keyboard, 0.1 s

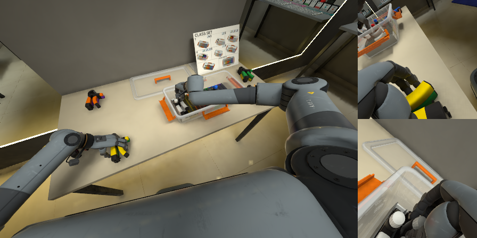R 8 552 532, -3 100 6, -44 -6 90, 15, tips 17 29 123, 25 61 124, 6 60 124, -14 43 56. L -314 608 208, 7 99 -12, -86 0 -51, 66, tips 17 -6 123, 28 -91 125, 6 -86 124, -13 -40 66. Base. Camera 655, 0 83 56, 100 0 0

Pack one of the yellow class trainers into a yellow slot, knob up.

R> f5 s1 q1 x15 L> x3 middle 0 2 0
